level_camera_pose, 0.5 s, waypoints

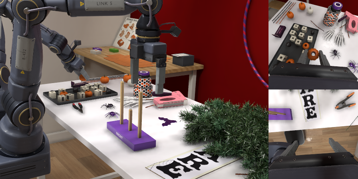R 41 268 997, 0 100 0, 54 0 -84, 110. L -235 439 1754, 45 77 46, 72 0 -69, 39. Base. Camera 571, 1 27 96, 100 -3 0
R510567499500600500554500416110 L441610688545577546572500431039 B500500500

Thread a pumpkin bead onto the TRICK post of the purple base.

L456598661548577542565501424036
